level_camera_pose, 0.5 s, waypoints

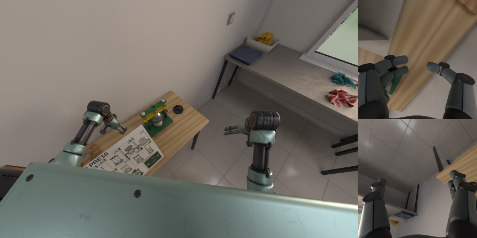R 328 580 277, 14 96 26, -98 11 13, 126, tips 0 -75 146, 12 74 147, -12 74 147. L -386 689 347, -3 100 1, -93 -3 37, 33, tips 0 26 130, 12 -25 131, -12 -24 131. Base. Camera 842, 0 85 53, 100 0 0
R582645319514596526402511513126t500500500i500500500m500500500 L403672337497600501407497537033t500500500i500500500m500500500 B500500500

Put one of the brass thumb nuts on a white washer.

R582645319515596526402512513126 L373686299499600500400499497042t500505500i500496500m500496500
